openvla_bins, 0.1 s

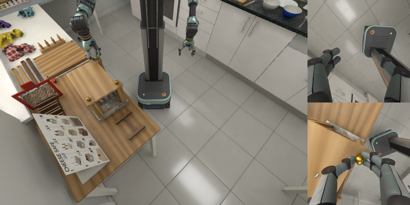R -380 -293 978, 2 50 86, 37 -81 46, 13, tips 0 -16 145, 12 14 146, -12 15 146. L 280 -419 1294, 2 51 86, -100 1 1, 90, tips 0 54 145, 12 -53 147, -12 -53 147. Base. Camera 1734, -2 -51 -86

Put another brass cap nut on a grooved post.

128 129 130 128 128 128 0 128 128 128 128 128 128 128 128 128 128 128 128 128 128 128 182 128 128 128 128 128 128 128 128 128 128 128 128
